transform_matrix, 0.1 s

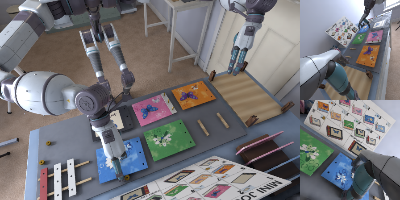R 879 -134 823, -2 0 -100, 100 -7 -2, 78, tips 21 1 152, 30 52 80, 5 146 152. L 731 490 943, 0 0 -100, -72 69 0, 119, tips 22 14 152, 30 -130 154, 6 -130 154. Base. Camera 1129 -100 1449, -56 23 -80, 41 91 -3
right matrix: 0.074 0.997 -0.016 0.879 0.997 -0.074 -0.002 -0.134 -0.003 -0.016 -1.000 0.823; gripper: 0.078; thumb: 0.021 0.001 0.152; index: 0.030 0.052 0.080; middle: 0.005 0.146 0.152
left matrix: -0.694 -0.720 -0.004 0.731 -0.720 0.694 0.000 0.490 0.003 0.003 -1.000 0.943; gripper: 0.119; thumb: 0.022 0.014 0.152; index: 0.030 -0.130 0.154; middle: 0.006 -0.130 0.154
base: 0.000 0.000 0.000

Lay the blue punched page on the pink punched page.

right matrix: 0.083 0.996 -0.014 0.880 0.997 -0.083 -0.002 -0.135 -0.004 -0.014 -1.000 0.815; gripper: 0.063; thumb: 0.020 0.000 0.154; middle: 0.005 0.138 0.154
left matrix: -0.694 -0.720 -0.006 0.733 -0.720 0.694 0.000 0.490 0.004 0.004 -1.000 0.941
